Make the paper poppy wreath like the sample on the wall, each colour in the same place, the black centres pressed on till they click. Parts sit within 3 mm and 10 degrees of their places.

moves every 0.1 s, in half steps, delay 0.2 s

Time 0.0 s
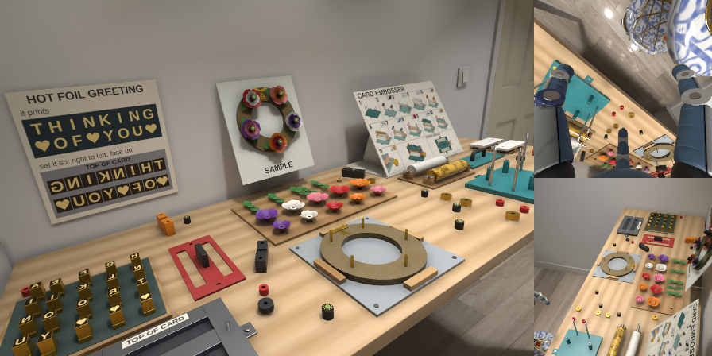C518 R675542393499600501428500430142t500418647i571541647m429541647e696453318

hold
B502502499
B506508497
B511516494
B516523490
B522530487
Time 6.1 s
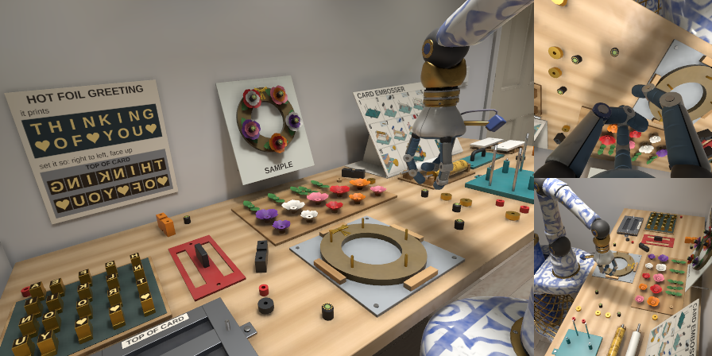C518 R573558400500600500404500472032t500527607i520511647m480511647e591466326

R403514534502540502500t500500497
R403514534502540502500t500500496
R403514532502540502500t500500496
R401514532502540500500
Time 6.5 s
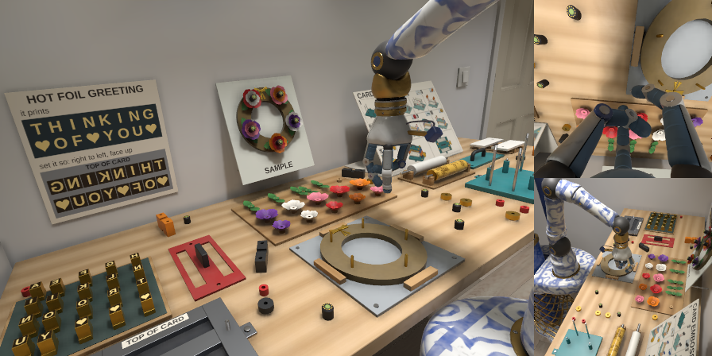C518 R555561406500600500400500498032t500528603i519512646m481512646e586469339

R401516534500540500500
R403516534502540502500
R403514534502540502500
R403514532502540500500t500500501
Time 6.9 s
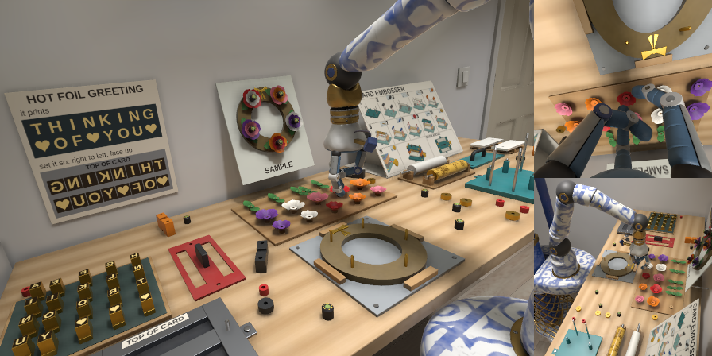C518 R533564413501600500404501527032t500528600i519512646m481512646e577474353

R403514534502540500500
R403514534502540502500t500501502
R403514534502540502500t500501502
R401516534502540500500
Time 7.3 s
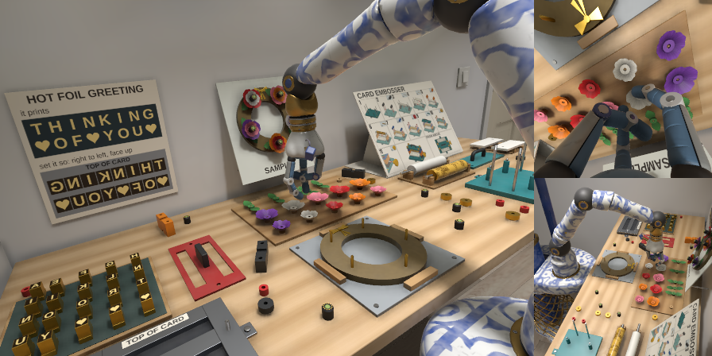C518 R512567419501600500416501554033t500528600i519512646m481512646e563484363

R405514533502538500500
R416512531502536500500
R429510528502530500500
R442508522502524502500
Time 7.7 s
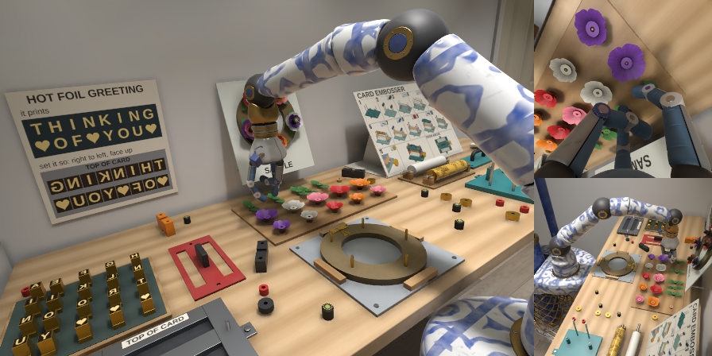C518 R489570427501600499438501578033t500529602i519512646m481512646e547501371

R457508517502518502500
R478504510
R493500503502502500500
R500498500
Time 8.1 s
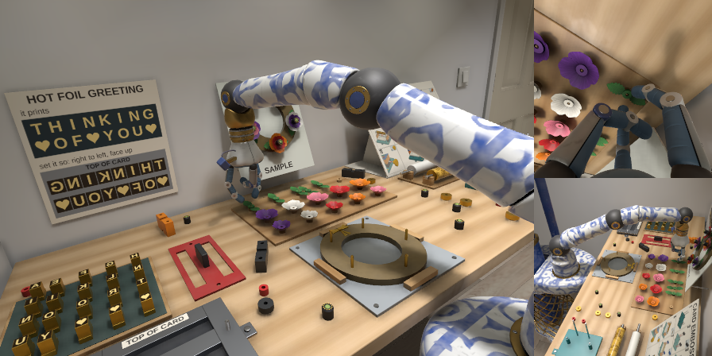C518 R480572430500600500449500586033t500529602i519512646m481512646e539516375

hold
hold
R506506501
R512514501
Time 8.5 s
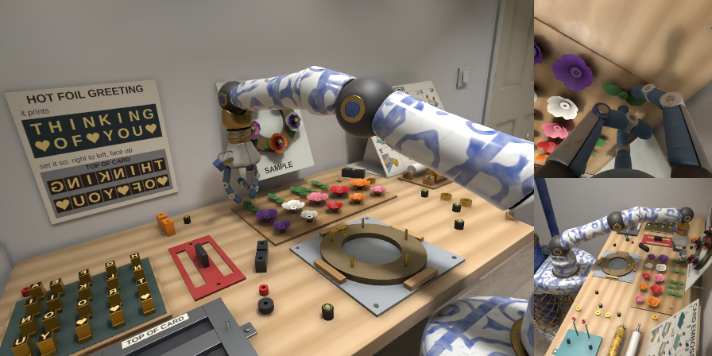C518 R480572430500600500449500586033t500529602i519512646m481512646e539515374

R516518501
R514516501
R508516502
R502516500
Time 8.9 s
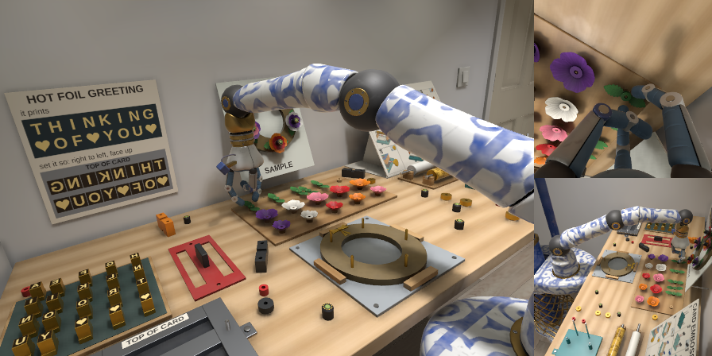C518 R482575430500600500449500586033t500529602i519512646m481512646e541511374

R500512500
R500506500
R500502500
hold
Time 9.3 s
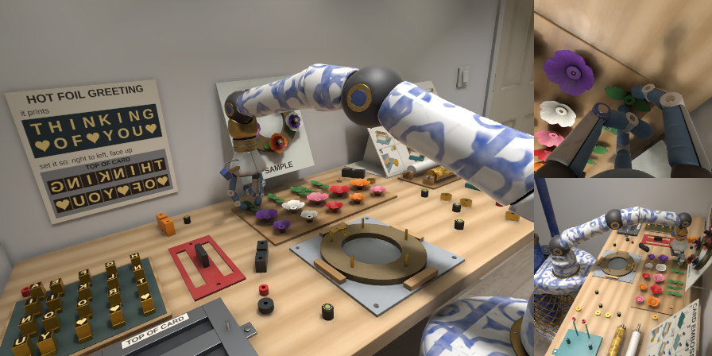C518 R483578430500600500449500586033t500529602i519512646m481512646e541511374

hold
R500502500
hold
hold
hold
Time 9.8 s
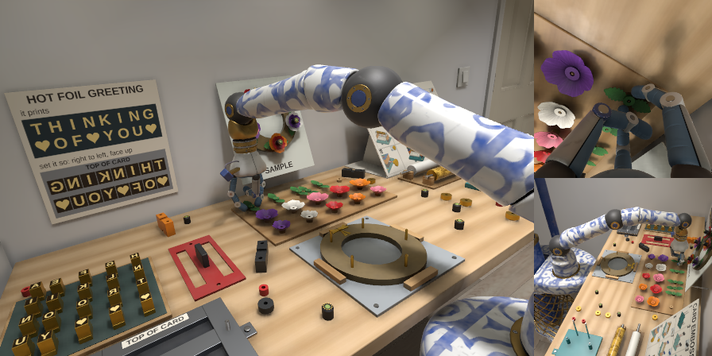C518 R482578431500600500449500586033t500529602i519512646m481512646e541512374

Ri497498500m503498500
hold
Ri497498500m503498500
Ri497498500m503498500
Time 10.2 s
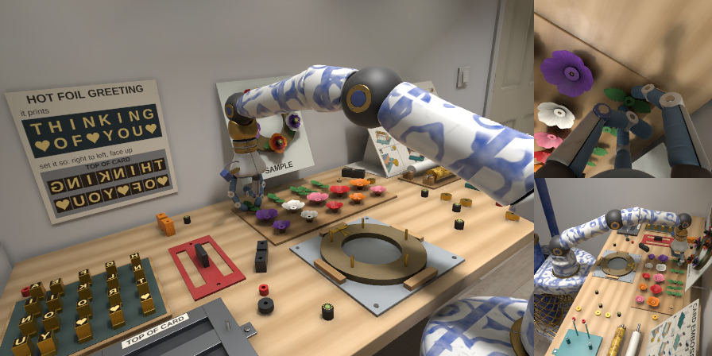C518 R483578431500600500449500586030t500529602i518510647m482510647e541512374

hold
hold
Ri497499500m503499500
hold
Ri496498499m504499499
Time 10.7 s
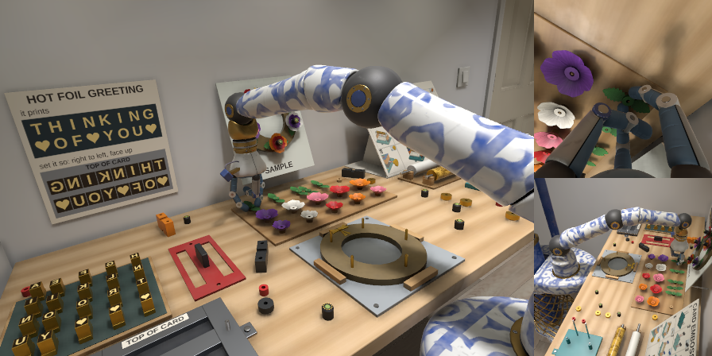C518 R483578431500600500449500586027t500529602i516509647m484509647e541512374

Ri495498498m505498498
Ri495499498m505499498
Ri496500498
R500496500
R500480500
R503464495
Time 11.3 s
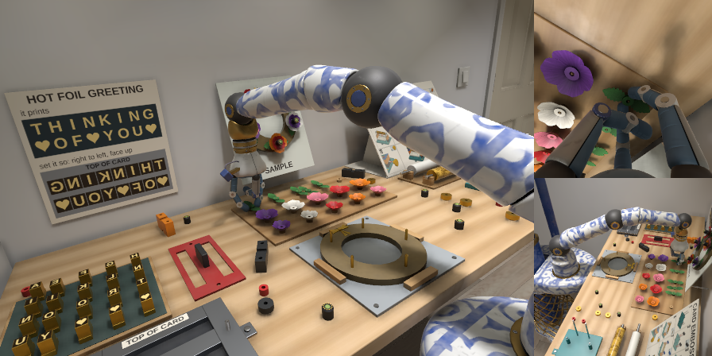C518 R482577431500600500449500586026t500529602i515509647m485508647e541512374

R522460466500498500500
R543468433500496500500
R557476414500492500500
R562486409498490500500
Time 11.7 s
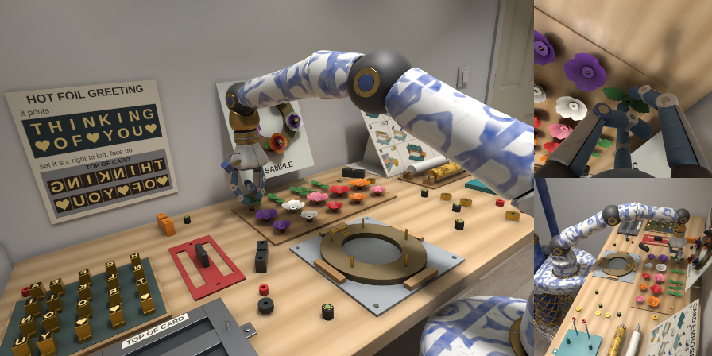C518 R487571424500600501448499585026t500529602i515509647m485508647e547499369

R567492408498488500500
R569492408498486500500
R566490410498486498500
R564492409498488498500
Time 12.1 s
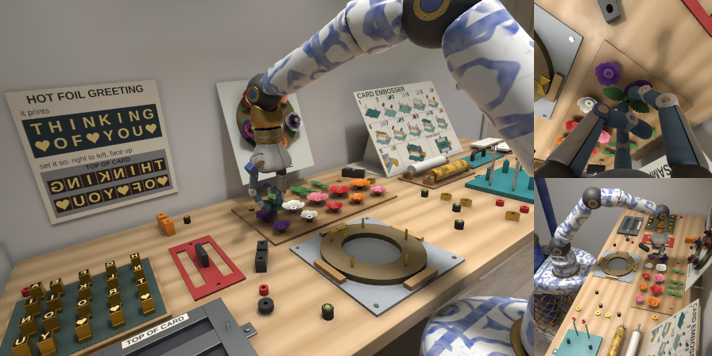C518 R501569404499600501440499580026t500529602i515509647m485508647e561480354

R564492409498488500500
R566492410498486500500
R566492412498486498500
R564492413497488497500
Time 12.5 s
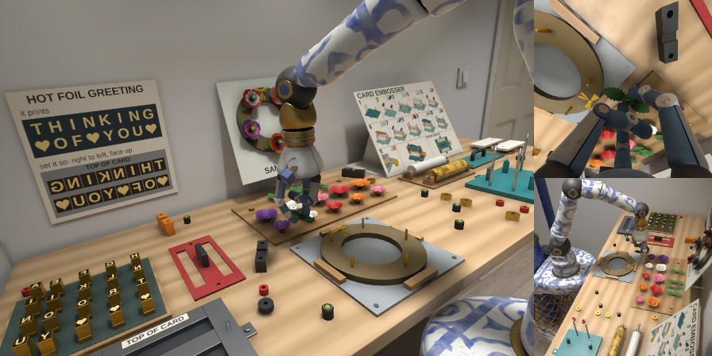C518 R515567384499600501433498574026t500529602i515509647m485508647e574470339

R558492418497488497500
R553492425498490498500
R541494443498492500500
R526496463498494500500
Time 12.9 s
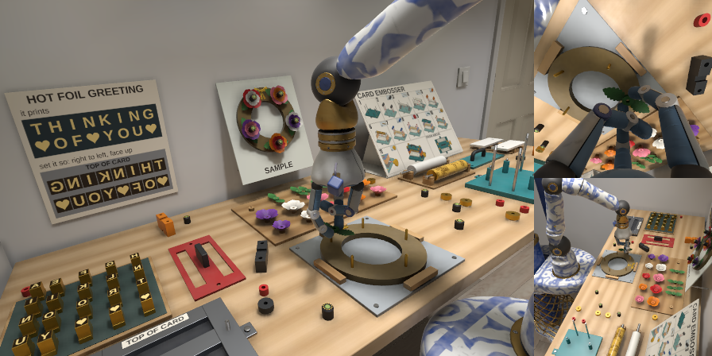C518 R528566367500600501427499568026t500529602i515509647m485508647e587466323

R512498484
hold
R500500500
hold
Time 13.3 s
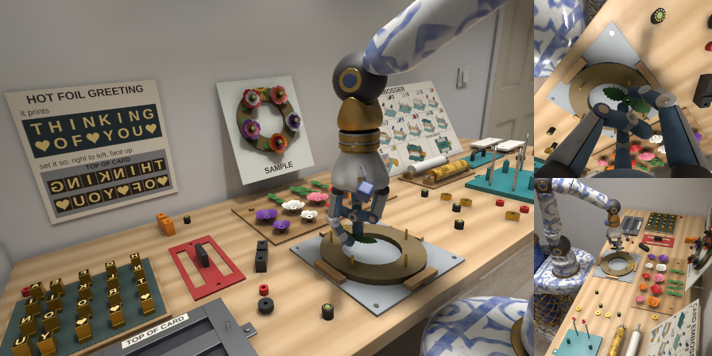C518 R532565362500600500425499566026t500529602i515509647m485508647e591466319

hold
hold
hold
R495508493
R493518484500498500500
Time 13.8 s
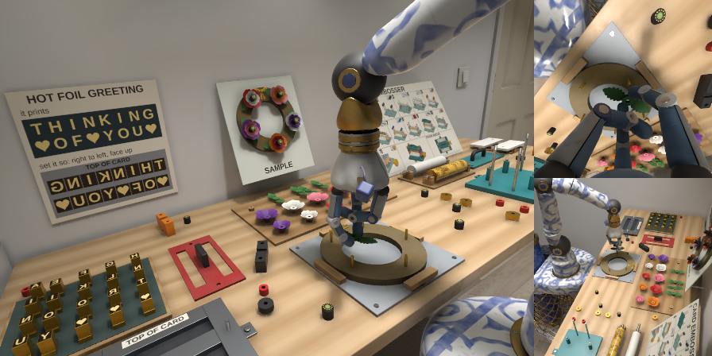C518 R532566362500600500425500566026t500529602i515509647m485508647e591466319

R492522482
R493520484
R497516493
R500512502
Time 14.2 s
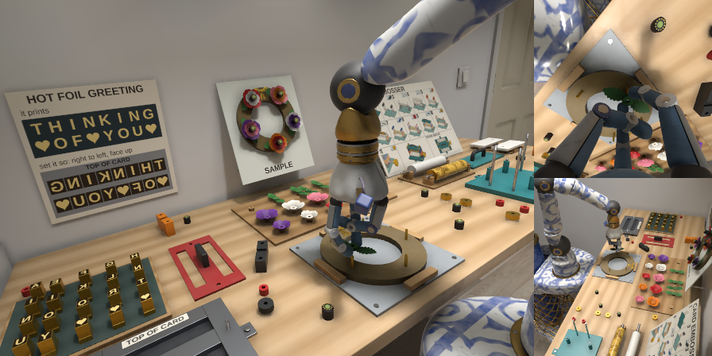C518 R530570358500600500424500565026t500529602i515509647m485508647e589466320

R501510506
R501510506
R502512502
R500516498
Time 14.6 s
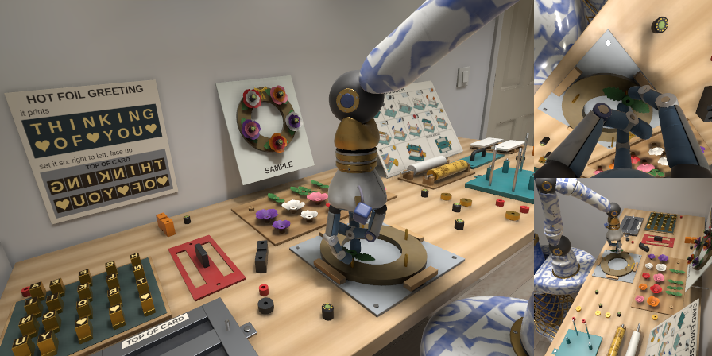C518 R530572359500600500424500565026t500529602i515509647m485508647e588466322

R500518498
R502516500
R500508500
hold
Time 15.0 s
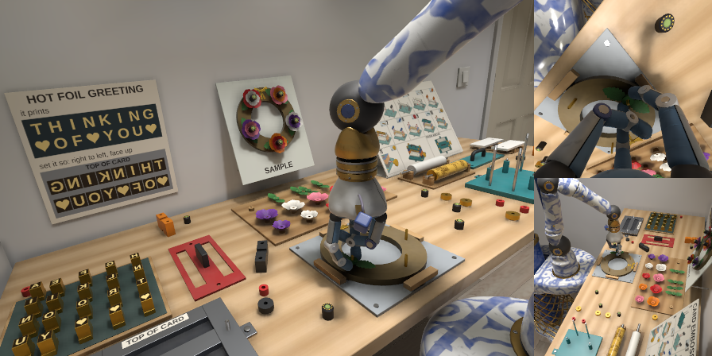C518 R530576359500600500424500565026t500529602i515509647m485508647e587466323

hold
R502500500
Ri503502499m497502499
R500500500
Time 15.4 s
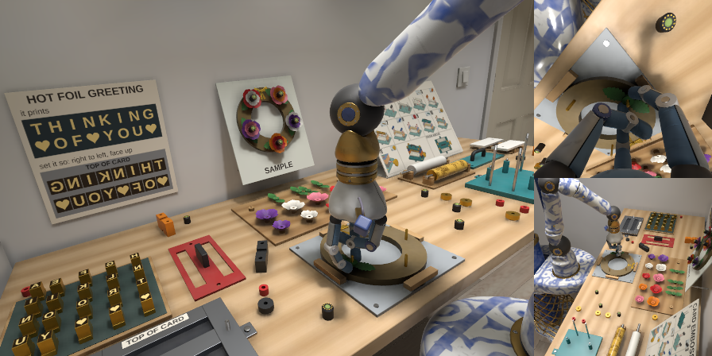C518 R530576359500600500424500565027t500529602i516509647m485508647e586466323

hold
Ri505503501m495503501
Ri503502501m496502501
hold
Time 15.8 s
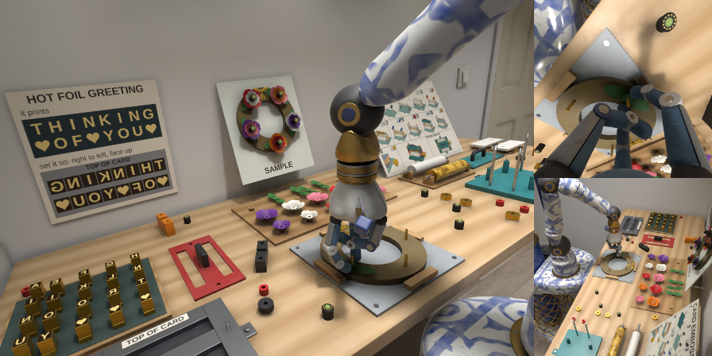C518 R530576359500600500424500565032t500529602i519511646m482510646e586466323

Rm499501500
hold
hold
hold
hold
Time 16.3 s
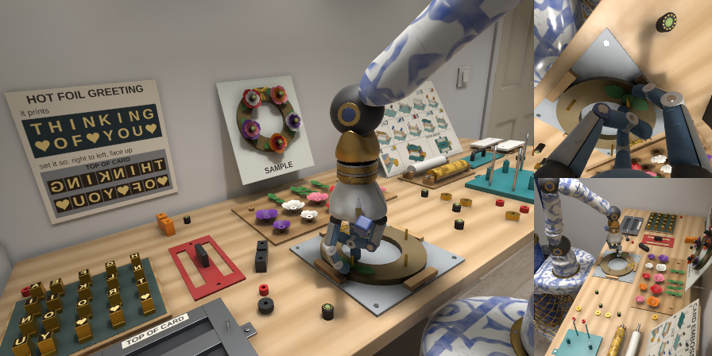C518 R530576359500600500424500565035t500529602i521512647m479512647e586466323

R500482500
R499466504
R490458529500502500500
R478462557500506500500
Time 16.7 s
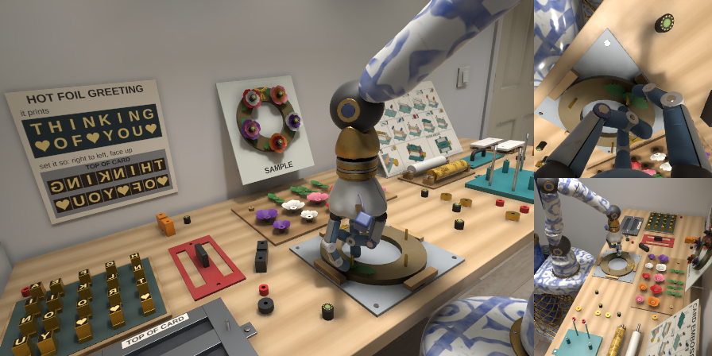C518 R530571360500600500424500566035t500529602i521512647m479512647e588466322

R467478579500508500500
R462494590500510500500
R461504596500512500500
R461506596500512500500
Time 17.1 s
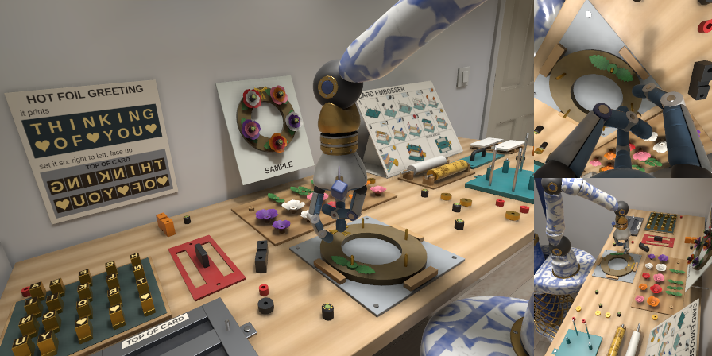C518 R524567374500600499428500570035t500529602i521512647m479512647e581468331

R463506594502512500500
R461506596502510500500
R461506596502510500500
R461506596502512500500
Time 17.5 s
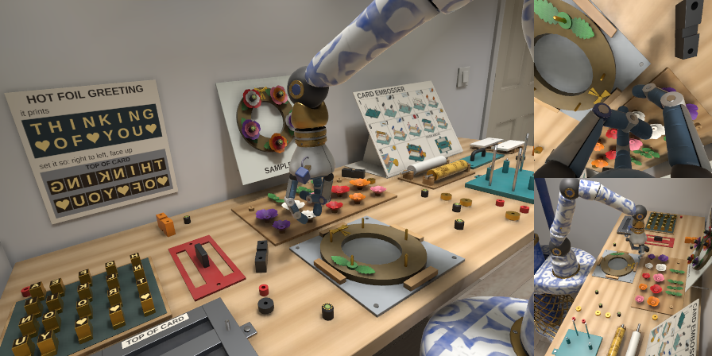C518 R516569395500600499434501575035t500529602i521512647m479512647e570473346

R461506596502512500500
R461506596502510502500
R461506596502510502500
R460506594504512501500
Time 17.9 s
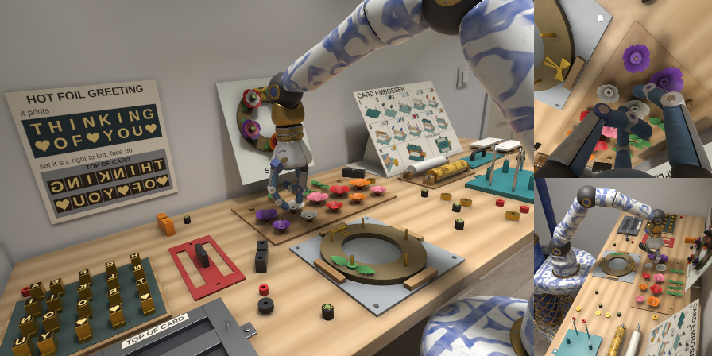C518 R507570416501600499441502581035t500529602i521512647m479512647e561484360

R463504586504510501500
R468504575502508500500
R476504556502506502500
R482504537502504502500
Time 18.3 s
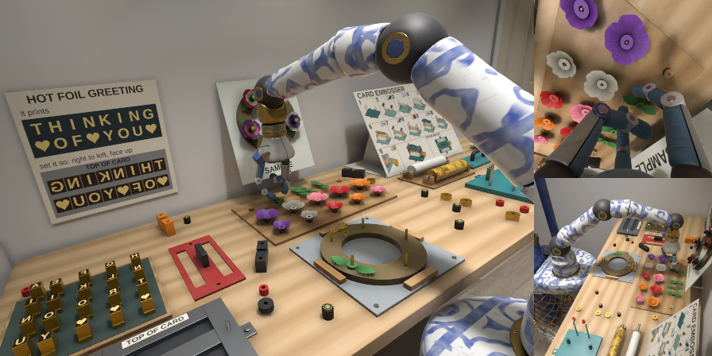C518 R500570434501600499447501585035t500529602i521512647m479512647e552499373

R492500519
hold
hold
hold
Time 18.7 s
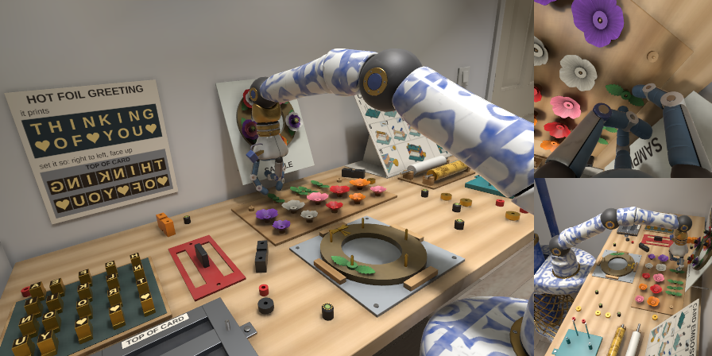C518 R497571439500600499448500586035t500529602i521512647m479512647e549506377

hold
R503508503500502500500
R507518506
R509522506
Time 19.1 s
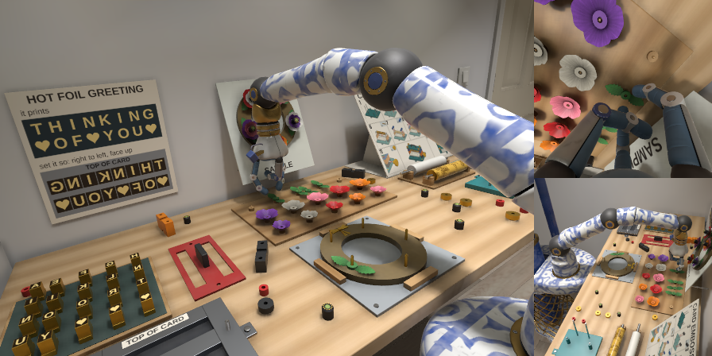C518 R498572439500600500449500586035t500529602i521512647m479512647e550506377

R509520506
R505518503
R502516500
R500512500
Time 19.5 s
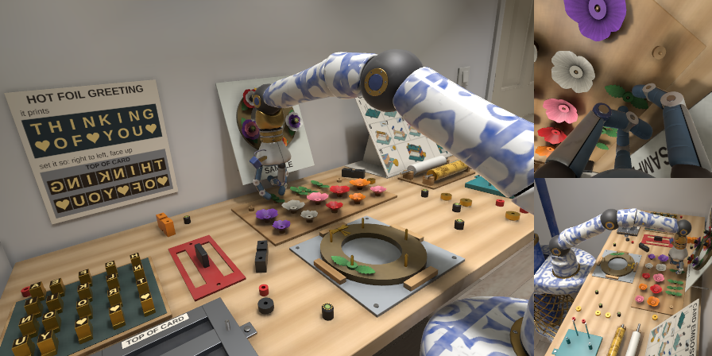C518 R499577440500600500449500586035t500529602i521512647m479512647e550506378

R500506500
R500502500
hold
R500500500
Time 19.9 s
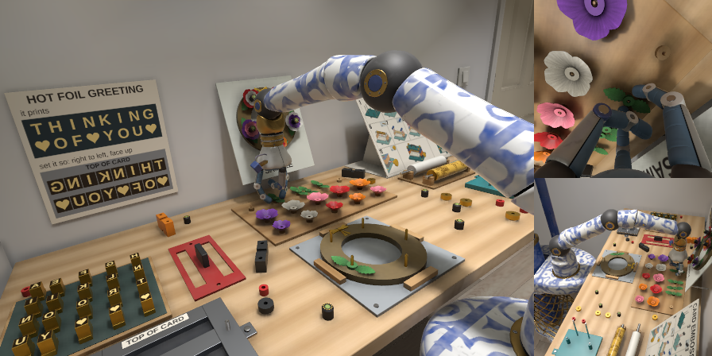C518 R499578440500600500449500586035t500529602i521512647m479512647e550506378

hold
Ri497498500m503498500
hold
Ri497498500m503498500
Ri496498500m504498500
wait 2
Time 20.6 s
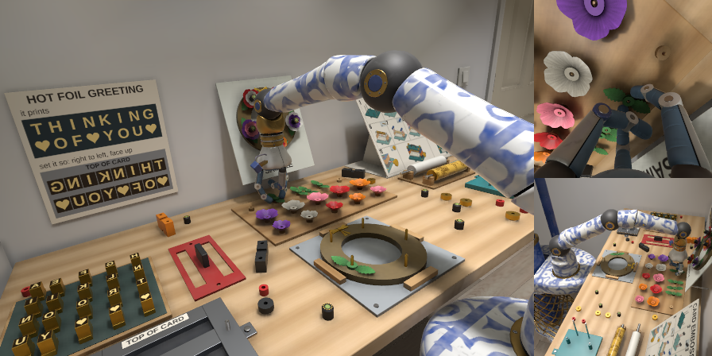C518 R499578440500600500449500586031t500529602i518510647m482510647e550507378

Rm502499500
Ri498499499m503498499
Ri497499499m504498499
Ri496498498m505498498
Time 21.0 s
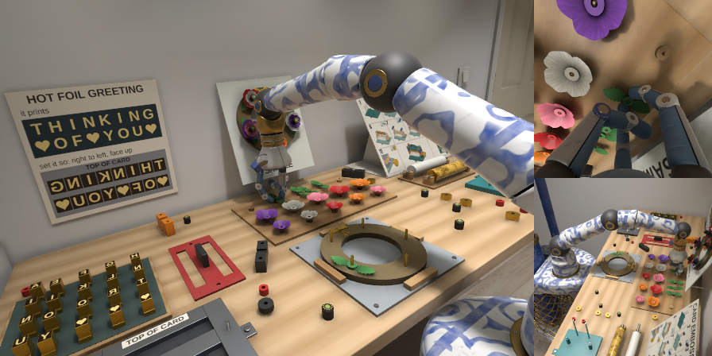C518 R499578440500600500449500586027t500529602i516509647m484509647e550507378

Ri495498498m505499498
Ri494498498m505499498
Rm505500498
R500496500
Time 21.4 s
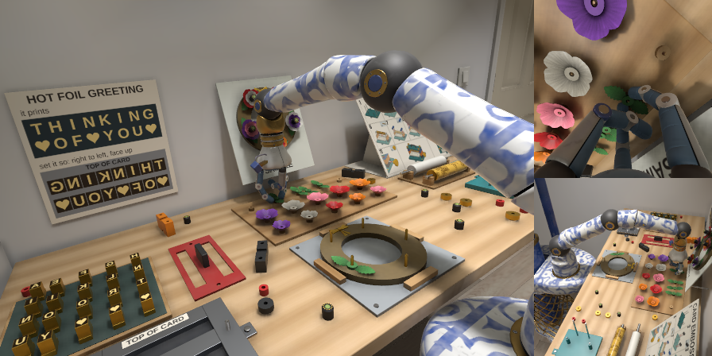C518 R499578441500600500449500586026t500529602i515508647m485508647e550507378

R500482500
R503468497
R518464473500496498500
R538466447500490498500
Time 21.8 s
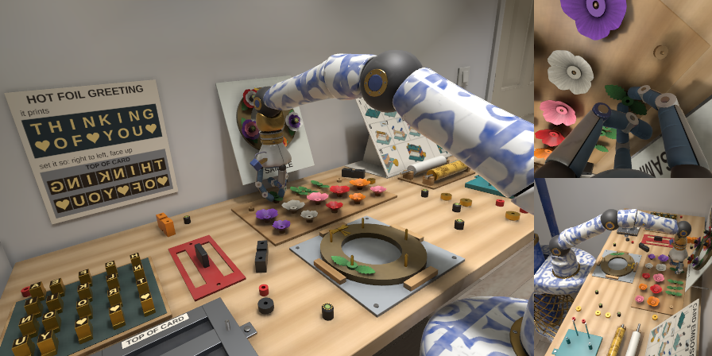C518 R500574440500600500449500586026t500529602i515508647m485508646e550506377

R555474432500476500500
R566484428500464500500
R572490430498456500500
R574490430498452500500
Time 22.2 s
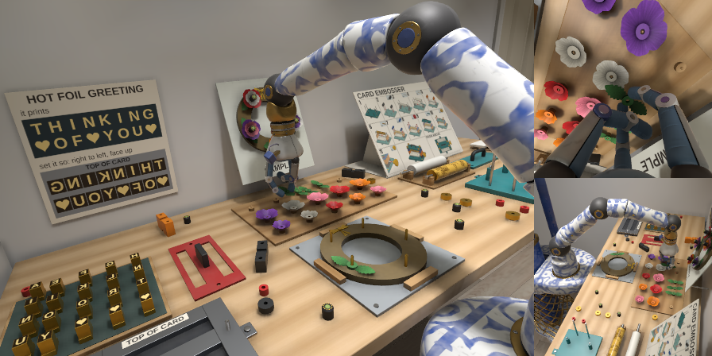C518 R512569425500600501433499574026t500529602i515508647m485508646e561488366

R574490430498452500500
R575490428498452500500
R574490430498452498500
R572492432498452498500
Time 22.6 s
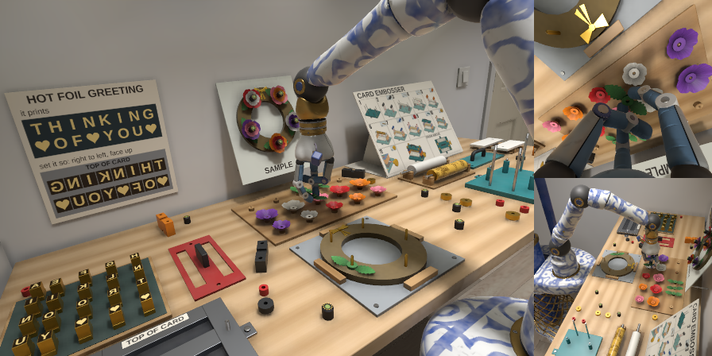C518 R528567410499600501411499546026t500529602i515508647m485508646e574475353

R564492438498456500500
R556492447496462499500
R543494460497470497500
R530496474498480498500
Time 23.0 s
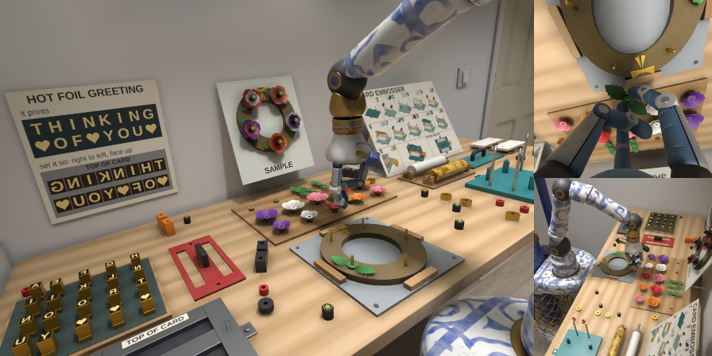C518 R541566398500600501401499517026t500529602i515508647m485508646e583469338

R515498487
hold
hold
hold
